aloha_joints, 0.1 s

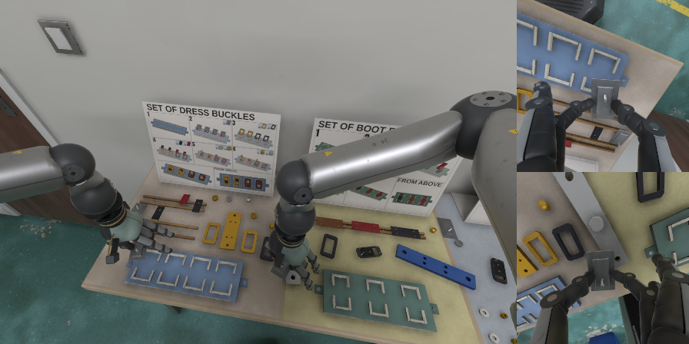R joints 89 24 -112 121 -71 -12 -52, 374 -84 79, 0 0 -100, -55 -84 0, 23, tips 0 -20 145, 23 78 145, 0 20 147, -23 78 145. L joints 86 59 -107 114 -72 -11 57, 440 307 82, 1 0 -100, -5 100 0, 23, tips 0 21 145, 23 -84 143, 0 -20 147, -23 -84 143. Torso joints 788. Base. Head -3 49. Camera 133 -2 712, 66 -4 -75, -5 -100 0
[1.509, 1.035, -1.862, 1.996, -1.263, -0.185, 0.992, 0.18, 0.000, 0.021, 0.145, 0.023, -0.084, 0.143, 0.000, -0.020, 0.147, -0.023, -0.084, 0.143, 1.551, 0.415, -1.955, 2.109, -1.236, -0.217, -0.903, 0.18, 0.000, -0.020, 0.145, 0.023, 0.078, 0.145, 0.000, 0.020, 0.147, -0.023, 0.078, 0.145, 0.788, 0.000, 0.000, 0.000, -0.052, 0.848]

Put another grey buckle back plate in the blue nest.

[1.513, 1.037, -1.858, 1.996, -1.270, -0.173, 1.002, 0.07, 0.000, 0.013, 0.142, 0.023, -0.088, 0.140, 0.000, -0.006, 0.142, -0.023, -0.088, 0.140, 1.545, 0.225, -1.924, 2.016, -1.249, -0.179, -0.936, 0.06, 0.000, -0.011, 0.142, 0.023, 0.078, 0.145, 0.000, 0.004, 0.141, -0.023, 0.078, 0.145, 0.785, 0.000, 0.000, 0.000, -0.051, 0.848]
